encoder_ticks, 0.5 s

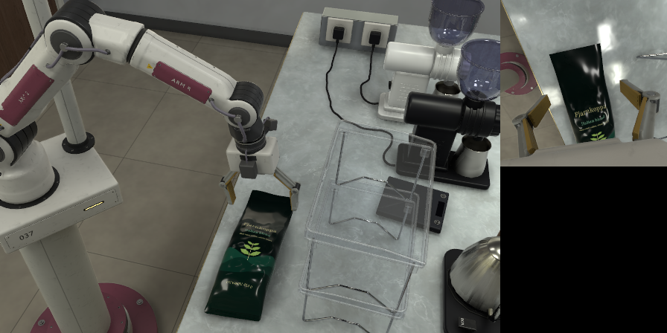R joints -44 36 81 -1 54 94, 471 429 959, 12 10 -99, 75 64 16, 138. Camera 1114 -41 1843, -60 40 -69, 56 83 0
1549,2456,2974,2039,2657,3118,138

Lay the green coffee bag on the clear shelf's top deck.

1550,2511,2950,2040,2638,3118,138
